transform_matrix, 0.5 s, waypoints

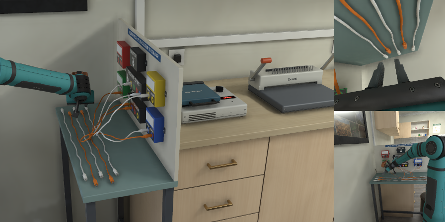R 669 129 66, 49 59 -64, -77 64 0, 27. Base. Camera -421 -1255 797, 71 58 -40, 65 -76 3
matrix: -0.413 -0.767 0.492 0.669 -0.491 0.642 0.589 0.129 -0.767 0.002 -0.641 0.066; gripper: 0.027
base: 0.000 0.000 0.000

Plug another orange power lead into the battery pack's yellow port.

matrix: -0.412 -0.767 0.492 0.695 -0.494 0.641 0.587 0.159 -0.766 -0.001 -0.643 0.018; gripper: 0.024
